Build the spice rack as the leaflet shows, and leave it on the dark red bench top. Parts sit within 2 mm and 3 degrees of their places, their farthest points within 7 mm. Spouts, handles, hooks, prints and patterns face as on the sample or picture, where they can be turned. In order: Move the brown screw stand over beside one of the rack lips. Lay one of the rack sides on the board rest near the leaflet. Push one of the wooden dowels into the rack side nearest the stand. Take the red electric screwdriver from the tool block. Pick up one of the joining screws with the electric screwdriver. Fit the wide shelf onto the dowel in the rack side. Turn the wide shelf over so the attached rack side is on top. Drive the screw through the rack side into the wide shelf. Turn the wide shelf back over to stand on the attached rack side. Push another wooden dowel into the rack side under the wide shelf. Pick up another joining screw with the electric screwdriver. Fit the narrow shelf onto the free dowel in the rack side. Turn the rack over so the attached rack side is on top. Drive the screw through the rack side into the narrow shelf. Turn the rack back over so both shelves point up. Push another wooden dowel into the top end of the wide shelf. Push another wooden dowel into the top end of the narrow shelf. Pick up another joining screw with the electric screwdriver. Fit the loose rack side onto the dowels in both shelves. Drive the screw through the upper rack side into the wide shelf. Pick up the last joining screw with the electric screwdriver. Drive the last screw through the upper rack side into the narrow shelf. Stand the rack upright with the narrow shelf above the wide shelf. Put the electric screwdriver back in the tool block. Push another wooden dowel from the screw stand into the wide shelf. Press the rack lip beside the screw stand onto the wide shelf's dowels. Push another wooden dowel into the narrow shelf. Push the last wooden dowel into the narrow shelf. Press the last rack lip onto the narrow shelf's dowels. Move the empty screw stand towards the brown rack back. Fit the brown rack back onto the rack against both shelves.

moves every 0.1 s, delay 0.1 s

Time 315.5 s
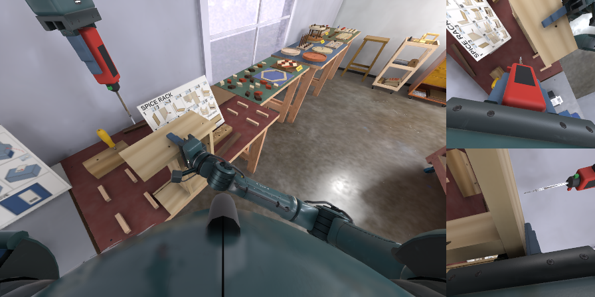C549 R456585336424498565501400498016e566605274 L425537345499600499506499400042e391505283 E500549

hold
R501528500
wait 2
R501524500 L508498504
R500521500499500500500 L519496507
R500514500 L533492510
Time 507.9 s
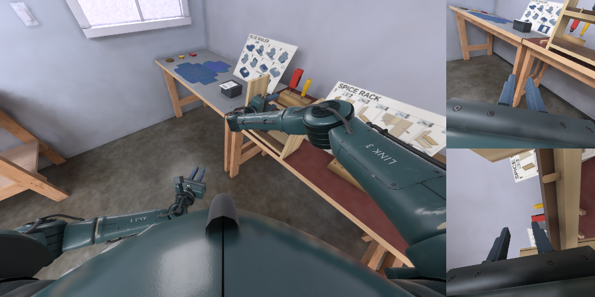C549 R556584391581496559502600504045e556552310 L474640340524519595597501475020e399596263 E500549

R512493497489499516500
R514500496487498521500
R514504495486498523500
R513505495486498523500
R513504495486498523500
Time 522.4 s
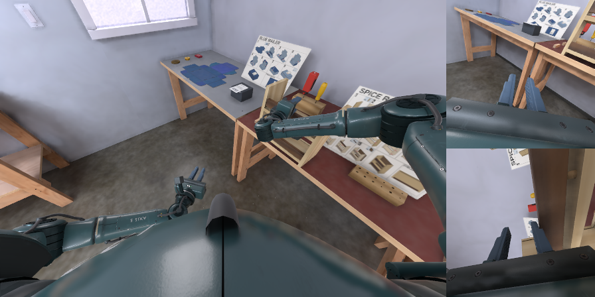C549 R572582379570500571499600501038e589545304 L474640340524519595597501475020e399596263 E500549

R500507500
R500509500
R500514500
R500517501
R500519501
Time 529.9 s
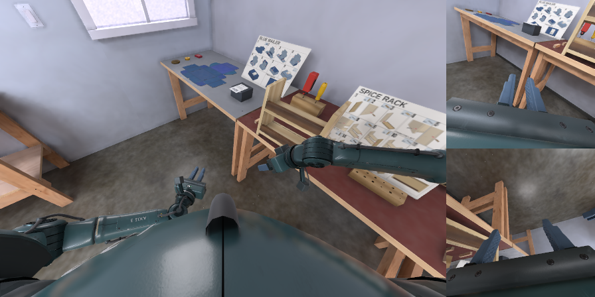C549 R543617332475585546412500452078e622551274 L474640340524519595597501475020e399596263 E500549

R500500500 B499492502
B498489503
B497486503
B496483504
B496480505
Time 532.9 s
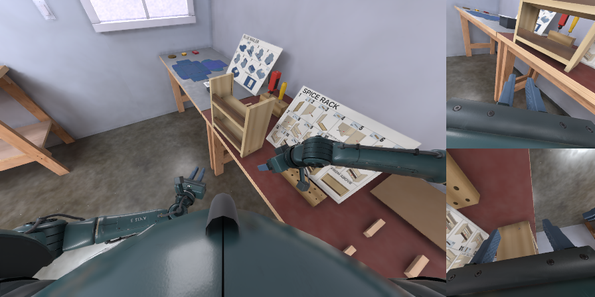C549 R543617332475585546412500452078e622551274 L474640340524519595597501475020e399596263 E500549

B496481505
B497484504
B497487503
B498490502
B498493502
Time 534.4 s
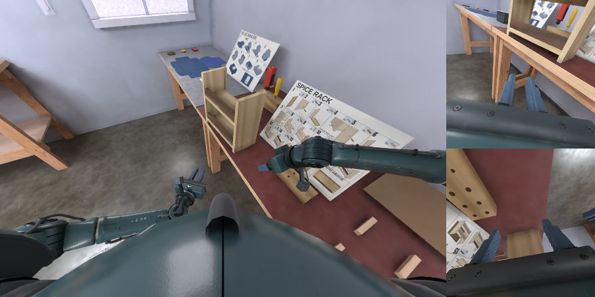C549 R543618332475585546412500452078e622551274 L474641340524519595597501475020e399596263 E500549

R500511500e501513500 L500510500e498513500
R500502500
L500500500
hold
hold
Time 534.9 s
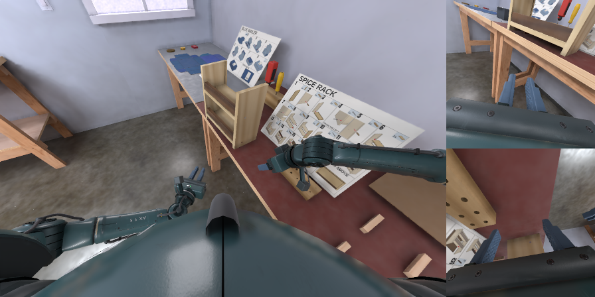C549 R543617332475585546412500452078e622551274 L474640340524519595597501475020e399596263 E500549

R501500500
R508499498
R517498496
R530496494
R540494492
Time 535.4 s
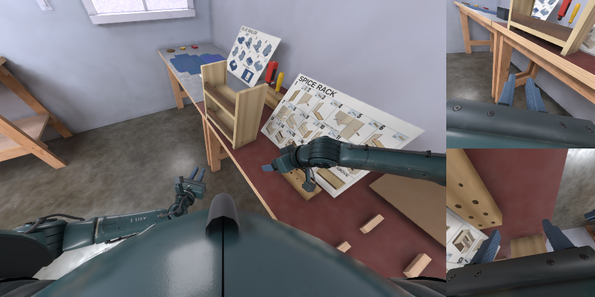C549 R550616330475585546412500452078e626549267 L474640340524519595597501475020e399596263 E500549

R544493491
R543495491
R534501494
R521508497
R510511498
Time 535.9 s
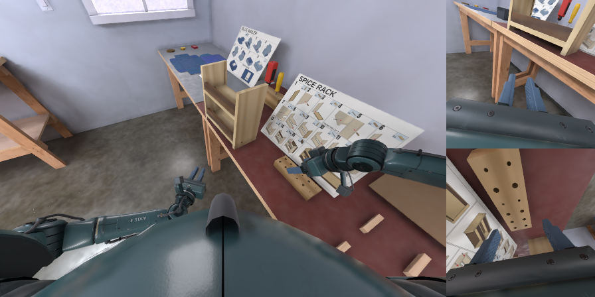C549 R569614327475585546412500452078e632544251 L474640340524519595597501475020e399596263 E500549

R503510499
R500507500
hold
hold
hold
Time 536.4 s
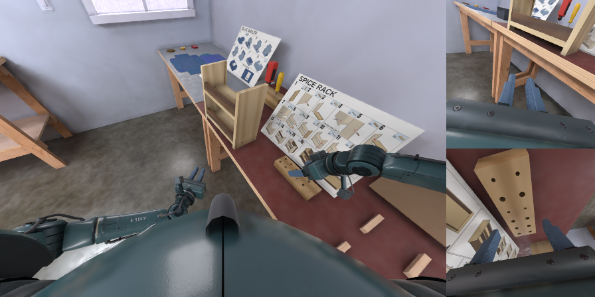C549 R570618327475585546412500452078e632544250 L474640340524519595597501475020e399596263 E500549

R500503500
R500506500
R500510500
R500513500500501500496
R500515500
R499516500
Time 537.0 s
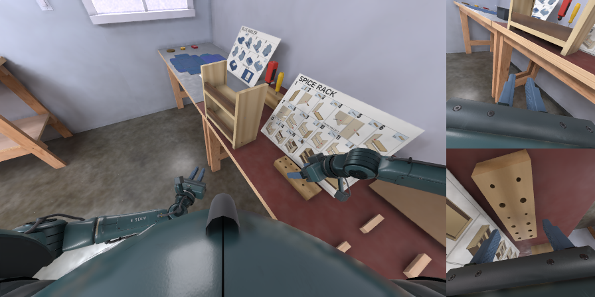C549 R570623327475585546412500453074e632546252 L474640340524519595597501475020e399596263 E500549

R499514500
R500513500
R500510500
R500507500
R501503500
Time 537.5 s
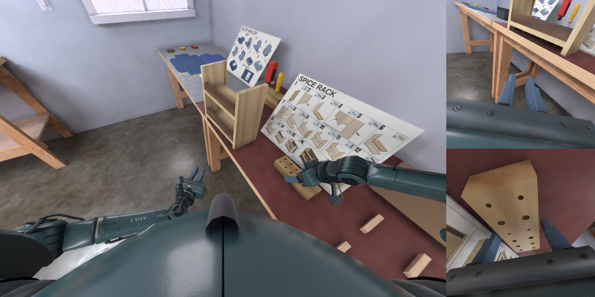C549 R570629327475585546412500453074e631548254 L474640340524519595597501475020e399596263 E500549

hold
hold
R500500500500500500460
R500500500500500500460
R500500500500500500460
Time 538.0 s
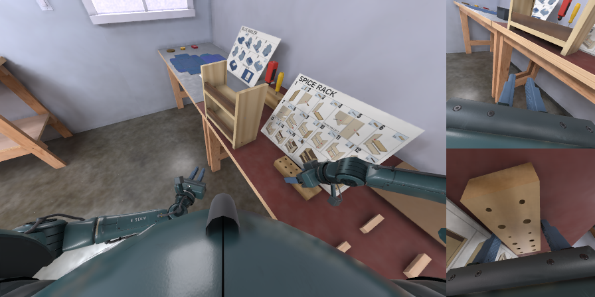C549 R570630327475585546412500453063e631549254 L474640340524519595597501475020e399596263 E500549

R500500500499500500460
R500500500499500500490
R500501500500500500490
R500501500500500500490
hold
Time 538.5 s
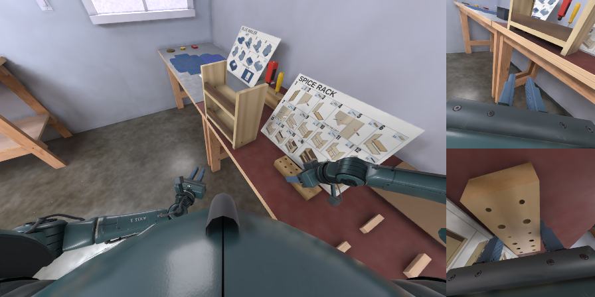C549 R570630327475585546412500453060e631549254 L474640340524519595597501475020e399596263 E500549

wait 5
R499501500
hold
hold
R500497500
R500493500
R500486501
R500482500
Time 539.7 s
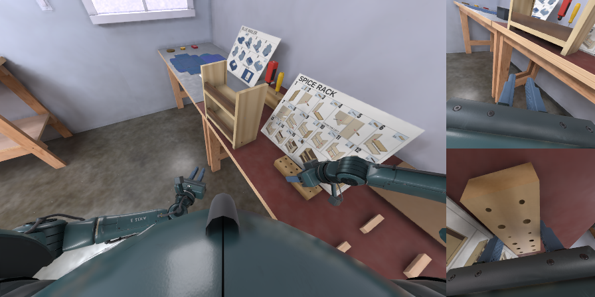C549 R570628327475585546412500453060e631548253 L474640340524519595597501475020e399596263 E500549

R500484500
R500489501
R500494500
hold
hold
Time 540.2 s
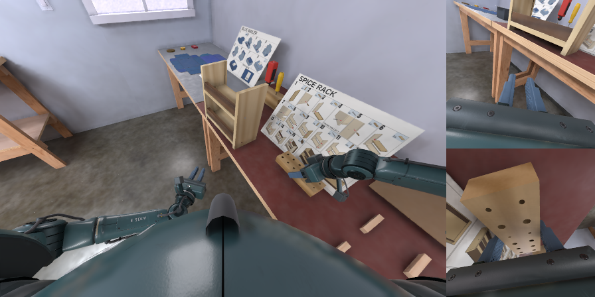C549 R570623327475585546412500453060e632546252 L474640340524519595597501475020e399596263 E500549

hold
R503492501
R506481503
R511468505
R515459506
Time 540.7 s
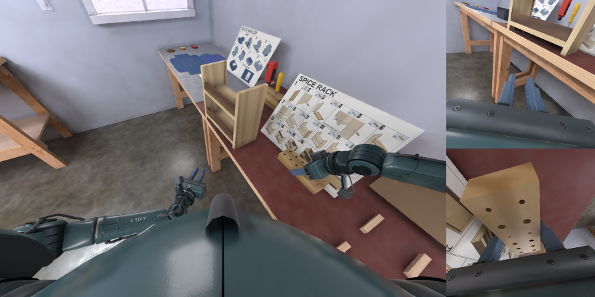C549 R573615328475585546412500453060e633544248 L474640340524519595597501475020e399596263 E500549

R517454507501499500500
R517453507
R517453507
R517453508500499500500
R517454508
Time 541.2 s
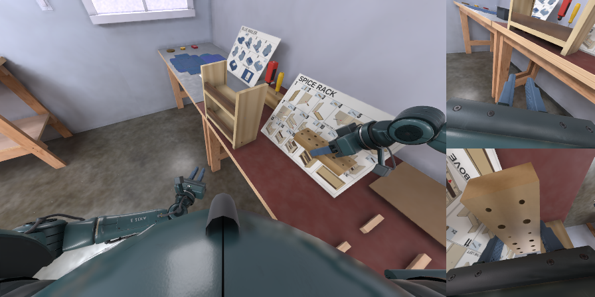C549 R582590331475585546413500451060e634539241 L474640340524519595597501475020e399596263 E500549

R517453507
R517453507
R517454507500499500500
R520458509
R524463510
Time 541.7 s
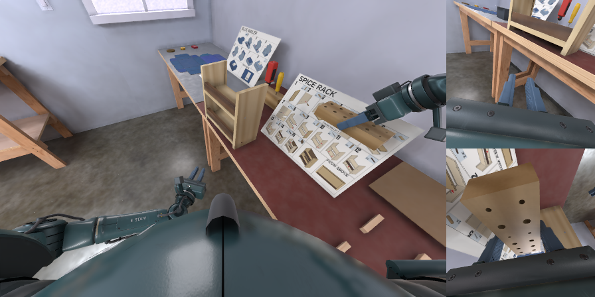C549 R590567334474585545413500450060e634537242 L474640340524519595597501475020e399596263 E500549

R532475511501500500500
R540486513501499500500e498496504
R545493514e498496505
R547495515e497497509
R548496515500500499500e497497514
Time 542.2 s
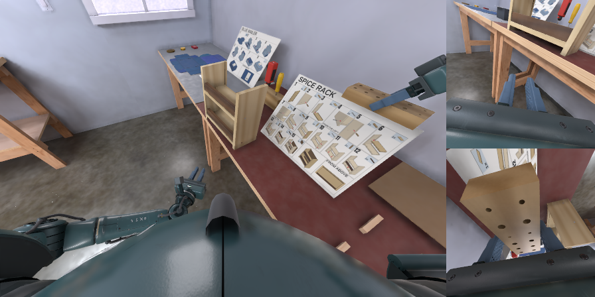C549 R610558341473585546414500449060e633536245 L474640340524519595597501475020e399596263 E500549

R548496516500499499500e496496516
R548496515
R546497515
R541504514
R533514512501500500500
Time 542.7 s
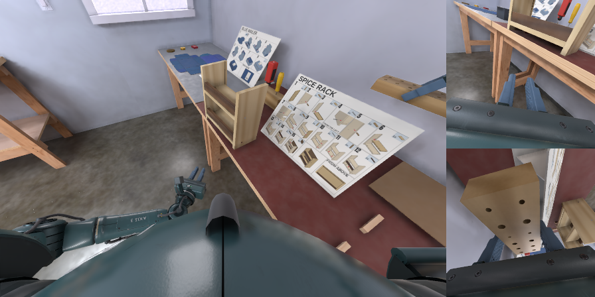C549 R636555349472585545415500448060e631534255 L474640340524519595597501475020e399596263 E500549

R521528508
R509541505500500499500
R503548503
R501549502
R501550502500499500500
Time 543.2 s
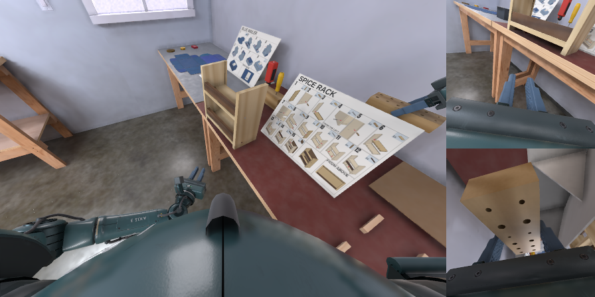C549 R644575353473585545415501448060e630537259 L474640340524519595597501475020e399596263 E500549

R501550502
R501550503e498510507
R501549503
R500548503
R500548502
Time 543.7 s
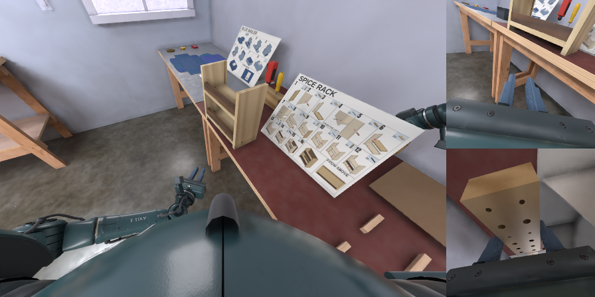C549 R644602355472585545415500447060e629544262 L474640340524519595597501475020e399596263 E500549

R501543502
R501538501
R500531500
R500524500
R500519500
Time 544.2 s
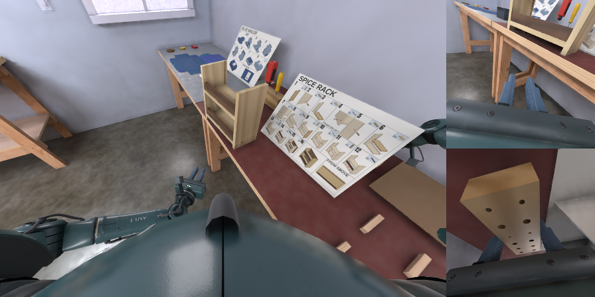C549 R644623355472585545415500447060e625553268 L474640340524519595597501475020e398596263 E500549

R500516500
R500513500
R500509500
R500505500
R500504500
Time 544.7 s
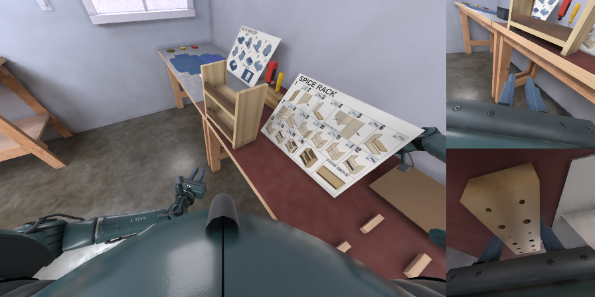C549 R644630356472585545415500447060e622558271 L474640340524519595597501475020e399596263 E500549

hold
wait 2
R500503500
R500502500500500500500
R500502500500500500516
R500501500
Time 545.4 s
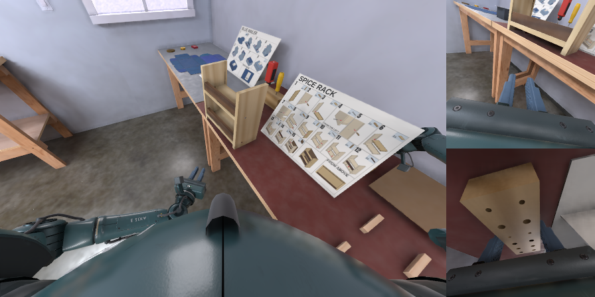C549 R644630356472585545415500447060e622558271 L474640340524519595597501475020e399596263 E500549

hold
hold
R500499500 L499500499
R500494500 L493500497
R501487500 L485500493
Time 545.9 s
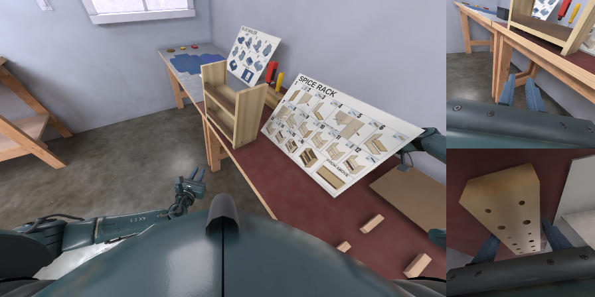C549 R644630356472585545415500447076e622558271 L473640339524519595597501475020e398595263 E500549

R502478499 L474500487
R503473497499499499534e509482493 L465500482
R510475488496496495500 L460500479
R518482476492493490500 L458500478
R527491465488490485500 L458500478
